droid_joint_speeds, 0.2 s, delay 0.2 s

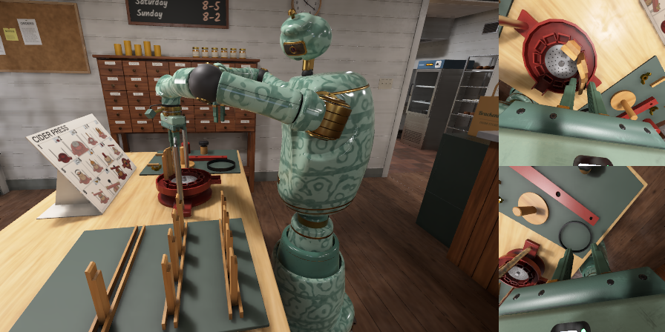R joints 135 64 -114 117 -108 110 -130, 420 -309 230, 0 1 -100, -59 -81 -1, 34. L joints 115 4 -107 67 -100 99 -111, 549 2 179, 0 0 -100, 64 -77 0, 22. Torso joints 300. Base. Camera 271 875 442, 0 -93 -36, -100 -1 2

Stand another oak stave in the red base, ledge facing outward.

[-0.01, -0.02, 0.00, -0.01, 0.00, 0.00, 0.01, 0.69, 0.25, 0.18, 0.01, 0.08, 0.08, 0.22, -0.08, 0.80, 0.000, 0.000, 0.000, 0.00]
